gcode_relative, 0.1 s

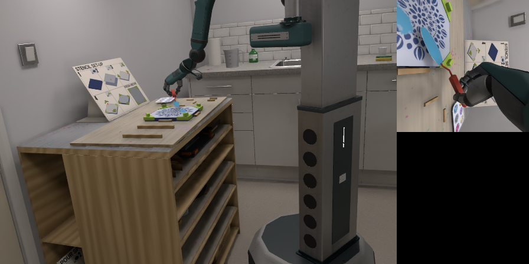R 591 277 938, 53 -23 -82, 39 92 0, 13, tips 16 32 125, 23 61 125, 6 59 125. Base. Camera -869 1216 1227, 77 -57 -28, -61 -79 -9

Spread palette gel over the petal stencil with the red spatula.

G91 G1 X18.6 Y-2.2 Z10.7 A-0.7 B-2.6 C0.5 S0.0
